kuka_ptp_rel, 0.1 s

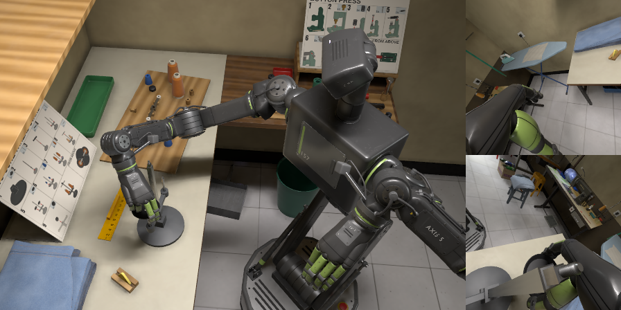R joints 56 36 -28 75 84 -102 -62, 526 -248 215, 1 -2 -100, 5 100 -2, 74, tips 14 2 124, 23 95 126, 6 89 125, -10 43 56, -22 42 51. L joints 124 70 -74 129 98 -100 60, 342 257 447, 0 -1 -100, -100 0 0, 96, tips 15 12 123, 21 -106 124, 4 -106 125, -13 -107 122, -28 -104 102. Torso joints 467. Base. Camera 793 489 1311, -41 -52 -75, -80 60 2

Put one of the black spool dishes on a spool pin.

R: PTP_REL {A1 -0.31, A2 0.07, A3 0.03, A4 0.13, A5 -0.03, A6 0.17, A7 -0.10}
R: GRIP(59.5)
